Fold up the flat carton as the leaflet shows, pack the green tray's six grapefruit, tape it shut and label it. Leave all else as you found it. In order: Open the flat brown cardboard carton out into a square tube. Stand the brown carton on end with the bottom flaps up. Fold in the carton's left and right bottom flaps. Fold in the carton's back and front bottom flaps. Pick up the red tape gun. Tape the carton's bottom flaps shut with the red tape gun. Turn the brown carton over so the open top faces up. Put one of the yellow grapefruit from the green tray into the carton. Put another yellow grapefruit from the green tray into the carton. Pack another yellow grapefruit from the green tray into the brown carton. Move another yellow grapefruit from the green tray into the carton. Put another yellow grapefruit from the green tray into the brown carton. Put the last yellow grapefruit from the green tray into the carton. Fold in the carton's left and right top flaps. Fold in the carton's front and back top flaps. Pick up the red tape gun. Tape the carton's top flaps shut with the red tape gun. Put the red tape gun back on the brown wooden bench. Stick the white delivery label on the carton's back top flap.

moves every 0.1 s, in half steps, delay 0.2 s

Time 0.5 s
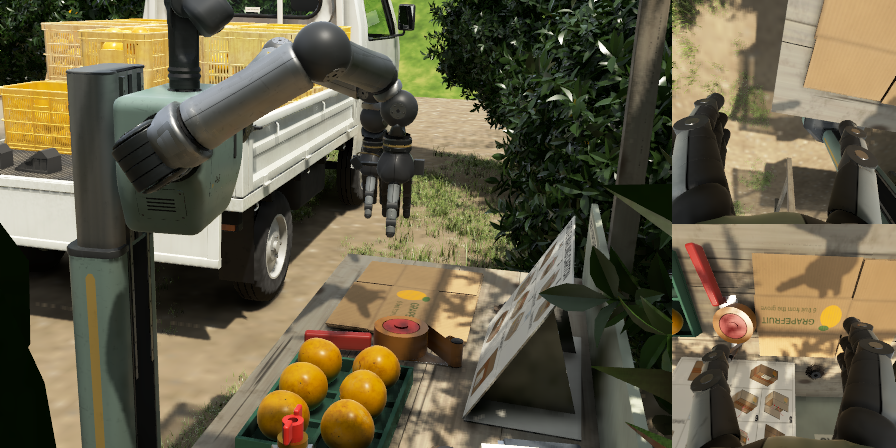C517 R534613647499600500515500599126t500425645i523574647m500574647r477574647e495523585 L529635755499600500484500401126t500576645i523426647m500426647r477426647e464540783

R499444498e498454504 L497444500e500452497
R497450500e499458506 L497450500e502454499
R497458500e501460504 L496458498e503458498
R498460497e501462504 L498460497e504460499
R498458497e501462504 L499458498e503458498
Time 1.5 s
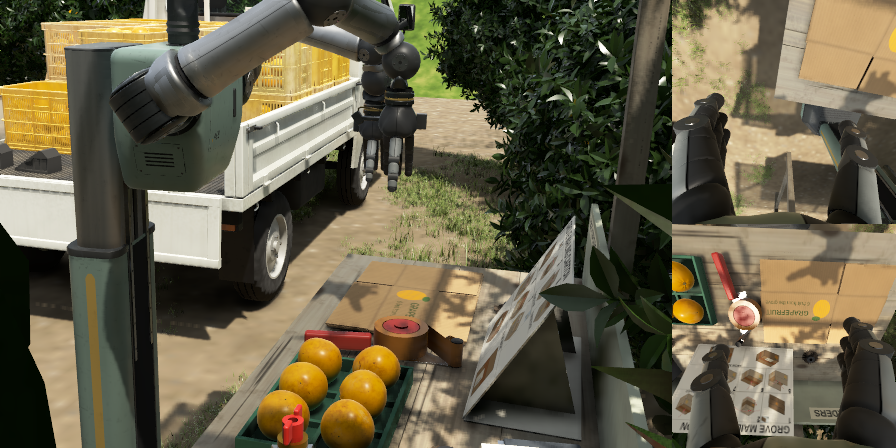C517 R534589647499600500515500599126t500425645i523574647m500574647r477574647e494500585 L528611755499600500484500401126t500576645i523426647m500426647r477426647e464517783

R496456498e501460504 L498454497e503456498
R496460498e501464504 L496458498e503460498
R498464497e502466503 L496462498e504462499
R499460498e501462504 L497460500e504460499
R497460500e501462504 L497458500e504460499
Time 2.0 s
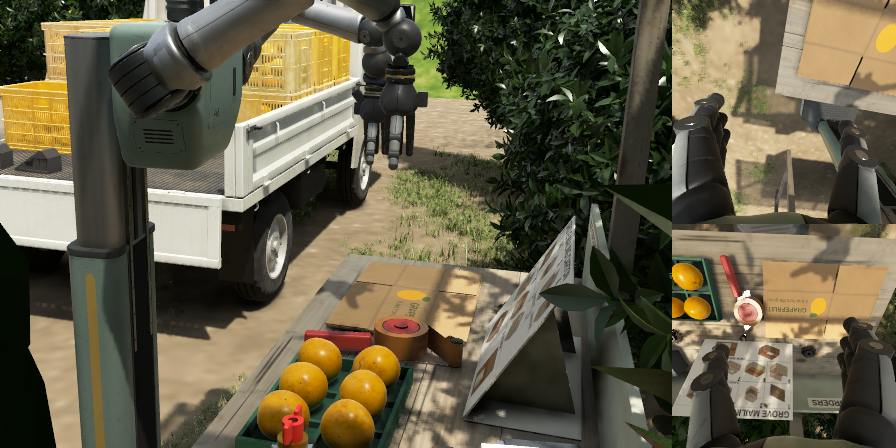C517 R534578647499600500515500599126t500425645i523574647m500574647r477574647e494489585 L528600755499600500484500401126t500576645i523426647m500426647r477426647e464506783

R497458500e501462504 L497456500e504458499
R496460498e502462503 L496460498e504460499
R496456498e501460504 L496458498e503458498
R498458497e501462504 L498456497e503458498
R498462497e502464503 L498460497e506460498
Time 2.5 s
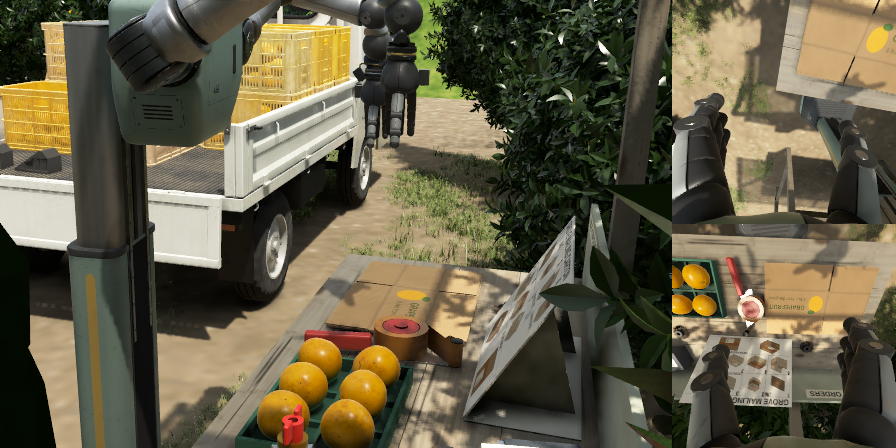C517 R534567647499600500515500599126t500425645i523574647m500574647r477574647e494478585 L528589755499600500484500401126t500576645i523426647m500426647r477426647e464496783

R498474497e507470502 L496472498e507466500
R496484498e505482504 L497484500e506478501
hold
hold
hold
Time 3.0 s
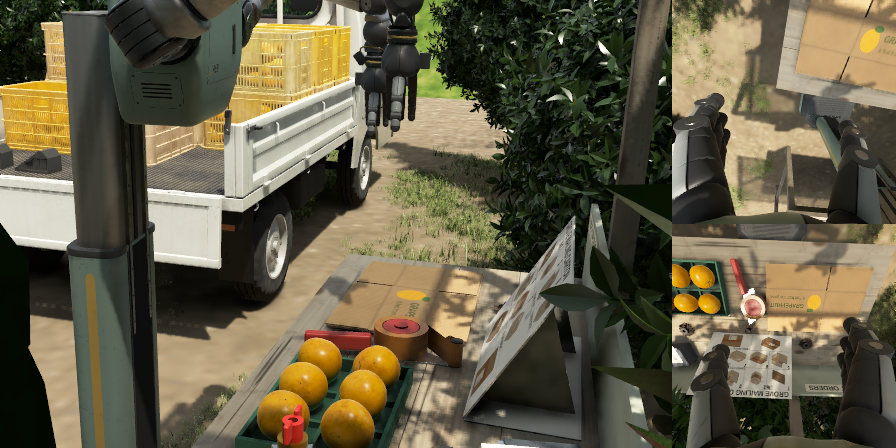C517 R534561647499600500515500599126t500425645i523574647m500574647r477574647e495472585 L528583755499600500484500401126t500576645i523426647m500426647r477426647e465489783

hold
hold
B500501500
B500508501
B500518501
B500530502
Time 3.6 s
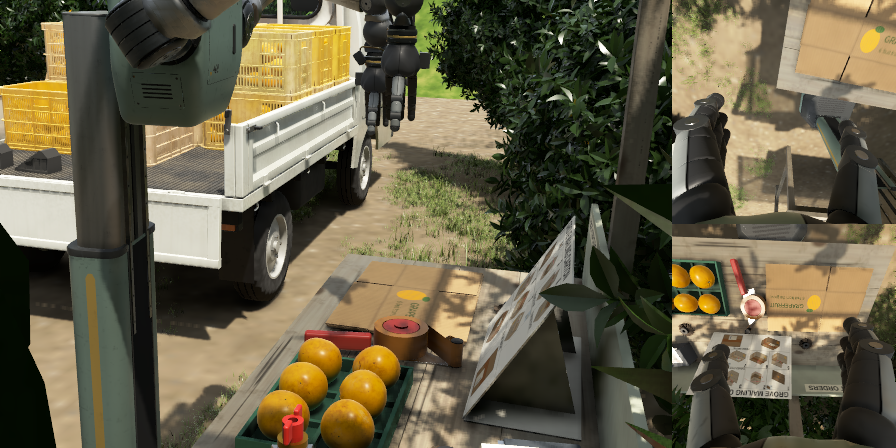C517 R534561648499600500515500599126t500425645i523574647m500574647r477574647e495472586 L528582756500600500484500401126t500576645i523426647m500426647r477426647e464489785

B499539503
B499546504
B500550504
R497498500 B500552504
B499552504
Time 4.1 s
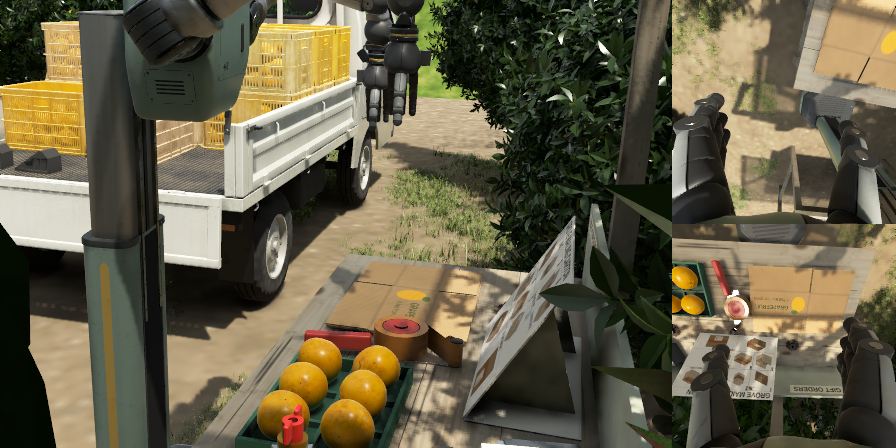C517 R537561672499600500514500599126t500425645i523574647m500574647r477574647e499472609 L530583780499600500486500401126t500576645i523426647m500426647r477426647e466489807

B499547504
B500541503
B500534503
B500523502
B500512501
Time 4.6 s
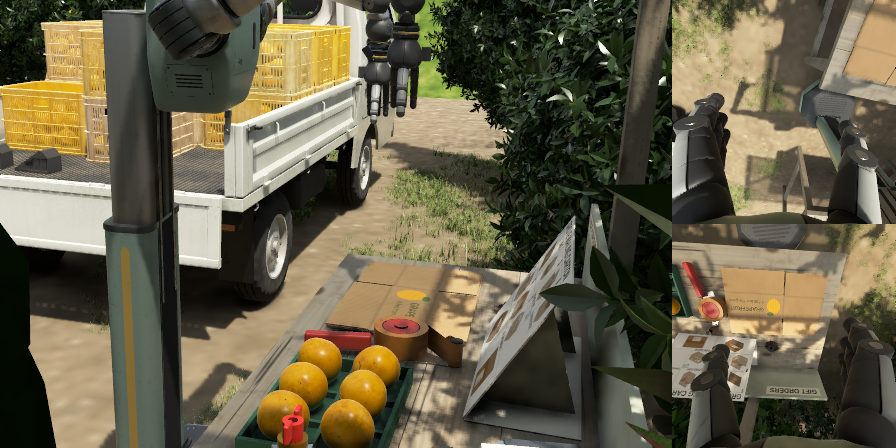C517 R540561698499600500513501599126t500425645i523574647m500574647r477574647e503472634 L532583806499600500487500401126t500576645i523426647m500426647r477426647e468488832

hold
L496494491
hold
hold
hold
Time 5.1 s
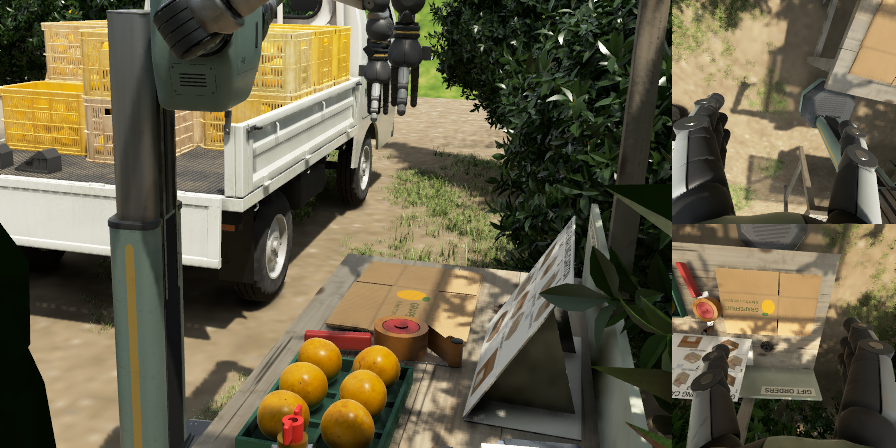C517 R541561699499600500513500599126t500425645i523574647m500574647r477574647e503472636 L532582807500600500487500401126t500576645i523426647m500426647r477426647e468488835

hold
hold
hold
hold
hold
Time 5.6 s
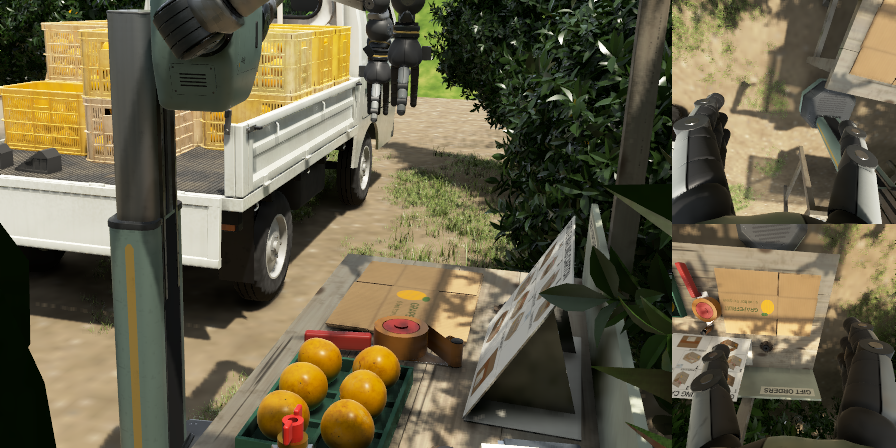C517 R541561701499600500513500599126t500425645i523574647m500574647r477574647e503472637 L532583809499600500487500401126t500576645i523426647m500426647r477426647e468489835

R542492479506498481500t500503500i500497500m500497500r500497500 L498500497494480492500t500496500i500504500m500504500r500504500e481498504
R588488461513498463500t500507500i500493500m500493500r500493500 L499502496487458485500t500493500i500507500m500507500r500507500e458508513
R602484450517498455500t500509500i500491500m500491500r500491500 L499502486483450483500t500490500i500509500m500509500r500509500
R600484447516496454500t500510500i500490500m500490500r500490500 L502506476481452484500t500490500i500510500m500510500r500510500
R598484438515500452500t500509500i500490500m500490500r500490500 L506512468479452485500t500491500i500510500m500510500r500510500
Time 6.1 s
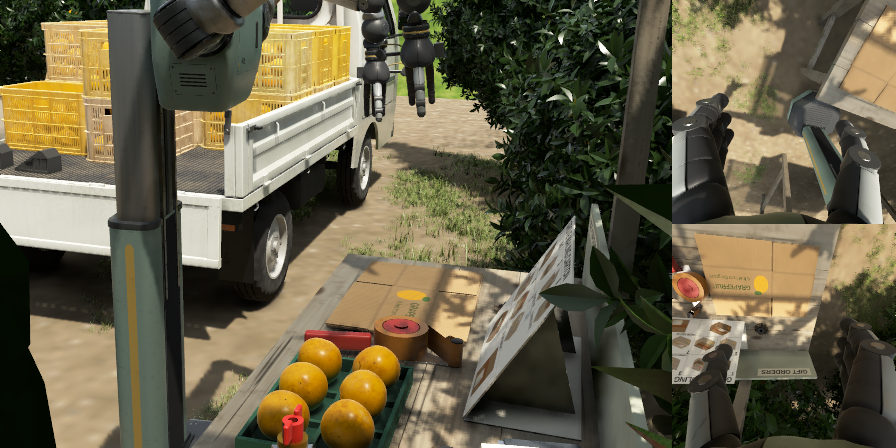C517 R557559694521598507510490599118t500431646i523567647m500567647r477567647e502472626 L533583807509599493512492401118t500569645i523433647m500433647r477433647e460491838

R594484432512502452500t500508499i500490499m500490499r500490499e487512428 L511514465479450488500t500492500i500511500m500511500r500511500
R588486423508506450500t500506499i500496499m500496499r500496499e484514430 L514518458479450491500t500494500i500504500m500504500r500504500
R579488418507508448500t500506500i500496500m500496500r500496500e485522432 L516520451480452493500t500494500i500504500m500504500r500504500
R569496408502512449500t500499500 L520524443478450494500t500499501i500503500m500503500r500503500
R554502398498514450500t500508502i500492501m500492501r500492501 L523526436476450495500t500504499i500501500m500501500r500501500
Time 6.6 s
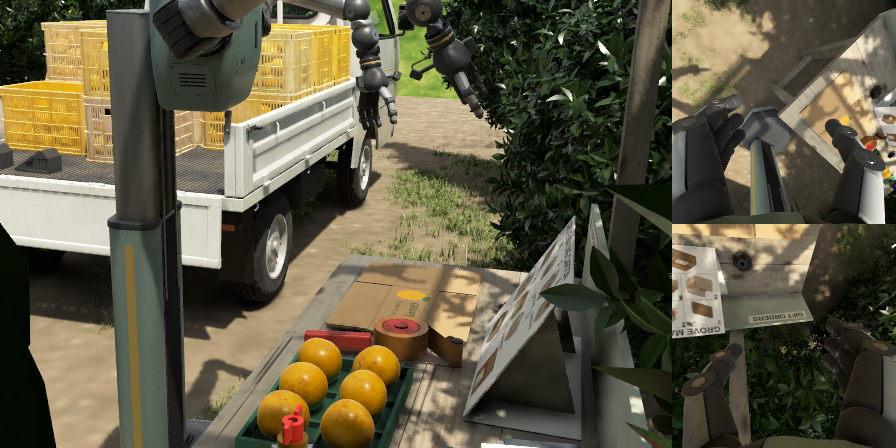C517 R583556675562577513506478597095t500442645i523555646m500555646r477555646e498476606 L537588796525595482553471421095t500558646i523445647m500445647r477445647e455498840

R534514394495518452500t500499500i500499500m500499500r500499500e486534443 L524530431478452497500t500501499i500501500m500501500r500501500
R513528389491522457500t500503499e491550444 L526532424476450498500t500496499
R488542395485524466500e498564450 L529534422476450501500t500489500i500505500m500505500r500505500
R465554402480524475500e501574457 L530538416477452502500t500498500i500501500m500501500r500501500
R447564415477524485500e509570476 L534540411477454502500t500497500i500501500m500501500r500501500
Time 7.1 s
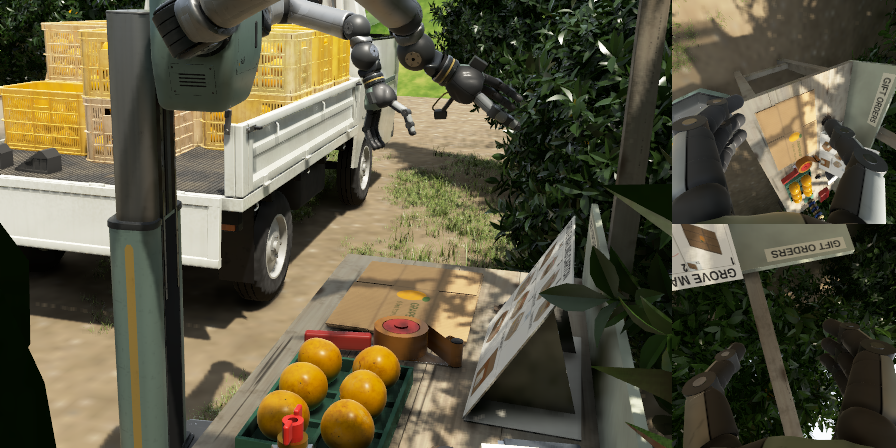C517 R591561646588547495515483597090t500445645i523552647m500552647r477552647e495488590 L545597776537590476581456462090t500555645i523448647m500448647r477448647e463518842

R437566427475524493500e522566499 L536538410478456504500t500502500i500498500m500498500r500498500
R430566442474522502500e537556530 L533538414479458505500
R429564453474518509500e554534567 L530538416479462505500
R438552463475514516500e559476608 L528532427482468506500
R445538466477514522500e547440622 L524528435486472505500
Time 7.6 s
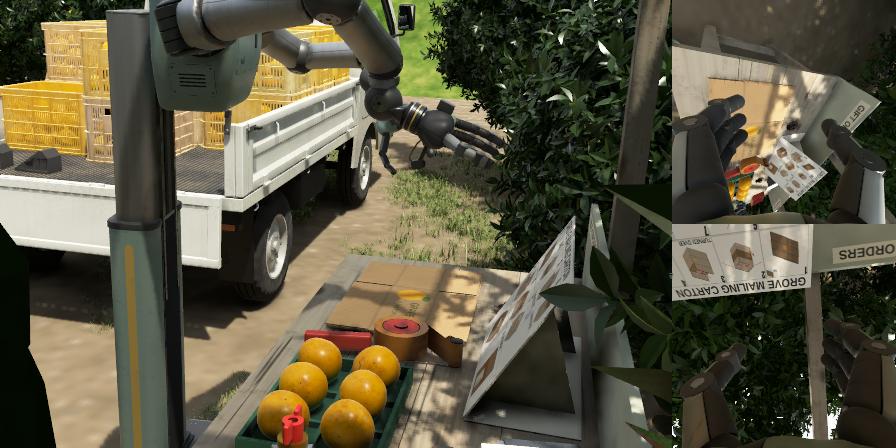C517 R574580627586540468533505594089t500446645i523553647m500553647r477553647e501503592 L555608752544586474590457507089t500555645i523448647m500448647r477448647e479551830

R447530462476516525500e533444612 L521526440486474505500
R449532448478516534500e511458566 L524530431485474506500
R456534430480516547500e490468503 L531536418483470507500
R457548425493512555500 L536540407483466510500
R456566433509508556500e459516396 L536542404483466510500
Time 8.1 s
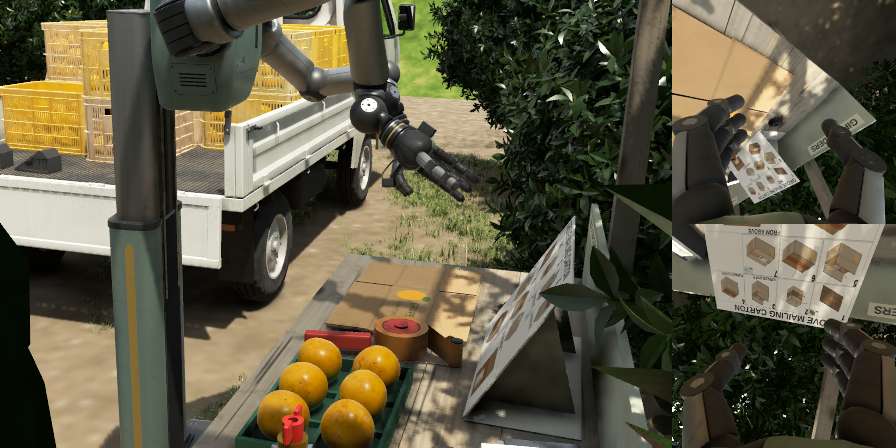C517 R560590614567554449537535586089t500446645i523553647m500553647r477553647e507490611 L563618733545585473587466537090t500555645i523447647m500447647r477447647e490567813

R448578459521504549500e452558377 L535540405484468509500
R439588488530502540500e449584383 L533544409485468511500
R434590511535500534500e447596400 L536544410484466512500
R434586528534500527500e451584427 L535542412484468512500
R432582540534500522500e461580447 L535544415485468511500
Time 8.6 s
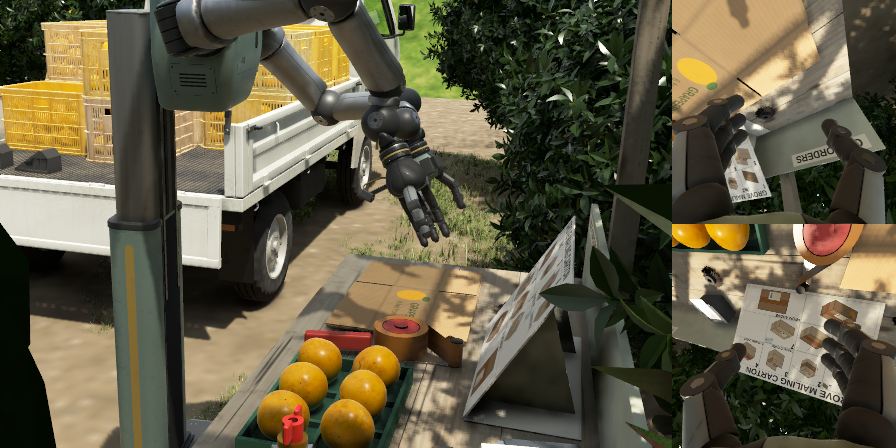C517 R545614606535586463525530592089t500446645i523553647m500553647r477553647e494506581 L573630707544586475572483567090t500555645i523447647m500447647r477447647e499579788

R433576551534500520500e464566462 L536546414485468511500
R429572559534500520500 L535548412485468511500
R431568565535500517500 L535548412488466511500
R433560574535502514500 L535550415490462510500
R432550580537502513500 L533552416489460508500
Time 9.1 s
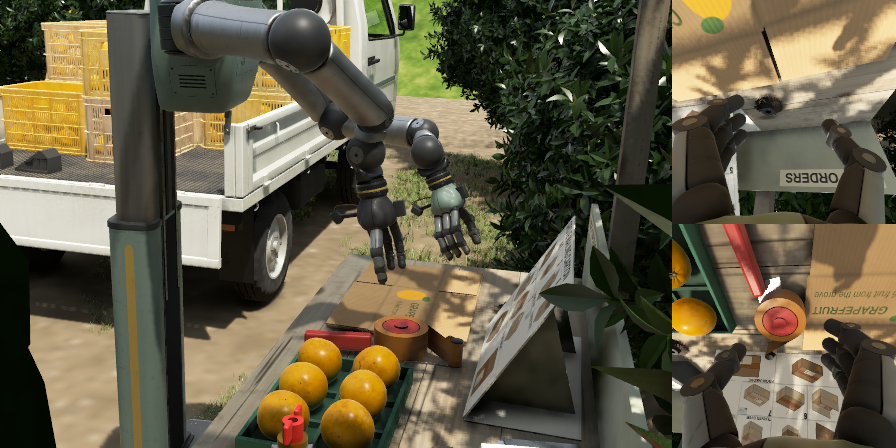C517 R526636621517598493522503597089t500446645i523553647m500553647r477553647e484523572 L583644682541588477549500587090t500555645i523447647m500447647r477447647e505582761

R429546586537502513500 L528554427489454505500
R434542586535504511500e486542498 L521550447490450500500
R453530564526504508500 L512536472493462498500
R478512531 L505514494496482498500
hold
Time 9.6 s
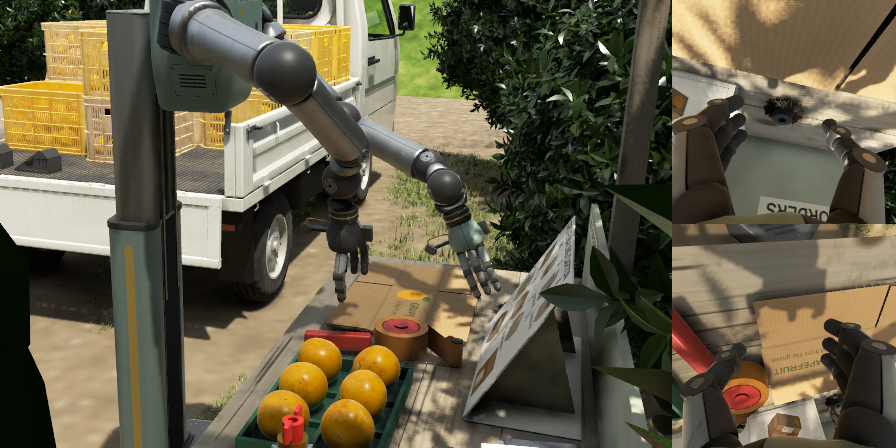C517 R509648643507597523526476593089t500446645i523553647m500553647r477553647e480534570 L590657664544589487510509599090t500555645i523447647m500447647r477447647e506577734

L499498506
hold
hold
hold
R497496502 L495494504
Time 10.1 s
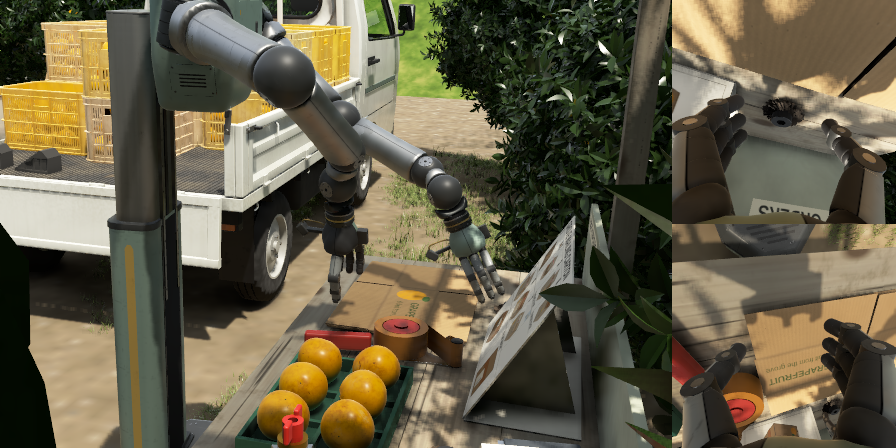C517 R509648644507597524526475593089t500446645i523553647m500553647r477553647e480534570 L590658665545588487508510599090t500555645i523447647m500447647r477447647e506577734

hold
hold
hold
hold
R498500501 L498518501
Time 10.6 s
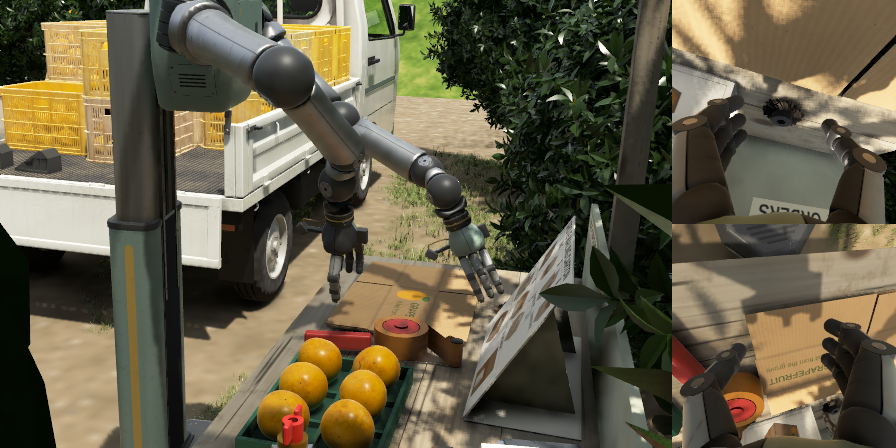C517 R509648644507597524526475593089t500446645i523553647m500553647r477553647e480534570 L590657665545588487509510599090t500555645i523447647m500447647r477447647e505577735

R498502501 L501540502
R498504501 L502550503
R498504501 L501544502
L494524505
R498502504 L481504509
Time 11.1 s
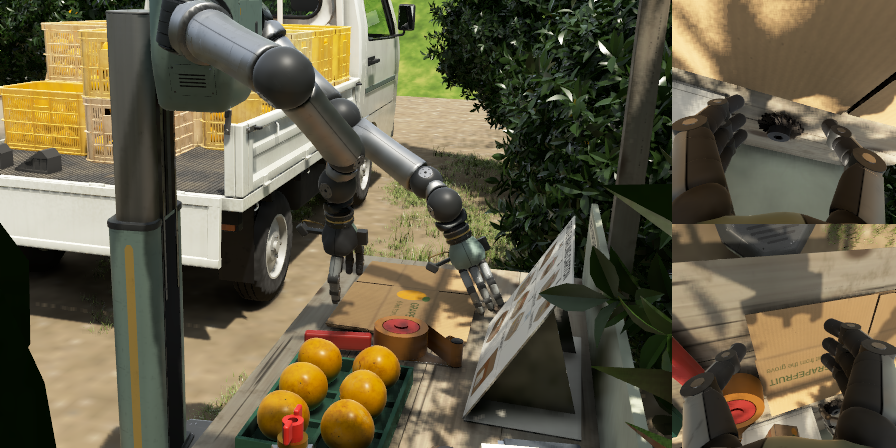C517 R509649644507597524526475593089t500446645i523553647m500553647r477553647e480535570 L591668665545588487509510599090t500555645i523447647m500447647r477447647e505573725

L462502523
R501502504 L442502530
R500502503 L430502536t500499500
R497502502502498499500 L420502539e464548590
R497502500 L415502540e464540583
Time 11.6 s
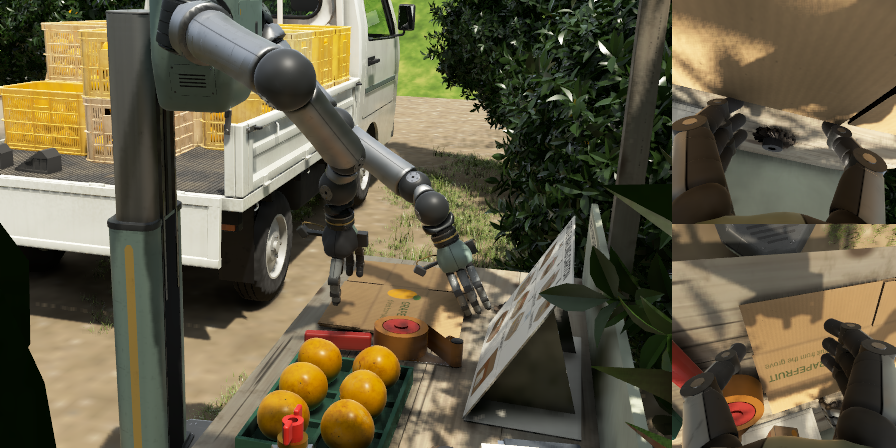C517 R509650644507597524526475593089t500446645i523553647m500553647r477553647e480536570 L580668669545588488509509599090t500555645i523447647m500447647r477447647e500584741

R498502501500500500500 L422502535
R500502503 L437502529
R500504503 L452502525
R500504503 L466502518t500501500
L480502510t500501499
